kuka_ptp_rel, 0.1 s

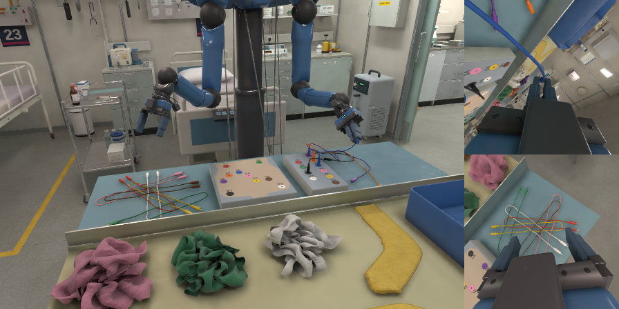R joints 42 3 122 0 -88 0, 430 -531 223, 45 -40 -80, -67 -74 0, 94. L joints 8 -5 105 29 -37 94, 605 223 176, 91 -17 -38, 41 50 76, 10. Torso joints 805. Base. Camera 1573 -434 630, -89 17 -42, 20 98 -3

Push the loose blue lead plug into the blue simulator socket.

L: PTP_REL {A1 -1.37, A2 -0.22, A3 1.12, A4 -0.24, A5 -1.10, A6 -2.61}
L: GRIP(0.0)
